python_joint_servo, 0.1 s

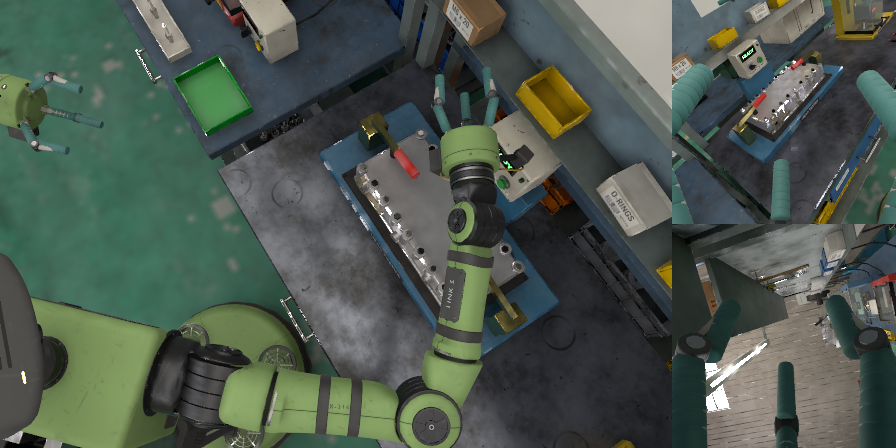R joints 10 86 6 94 -64 19 47, 593 -472 585, 97 23 -3, 3 -27 -96, 68. L joints 36 46 -9 109 -48 75 -38, 419 123 528, -4 -100 -7, -99 3 14, 102. Torso joints 873. Camera 134 -382 1279, 27 7 -96, 23 -97 -1
right.servo_j([0.167, 1.506, 0.100, 1.644, -1.112, 0.338, 0.816])
right.gripper.move(0.068)
left.servo_j([0.633, 0.797, -0.159, 1.900, -0.844, 1.307, -0.669])
left.gripper.move(0.102)
torso.move(0.873)

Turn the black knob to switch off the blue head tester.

right.servo_j([0.034, 1.473, 0.093, 1.668, -1.137, 0.126, 0.963])
right.gripper.move(0.063)
left.servo_j([0.631, 0.797, -0.158, 1.901, -0.844, 1.307, -0.669])
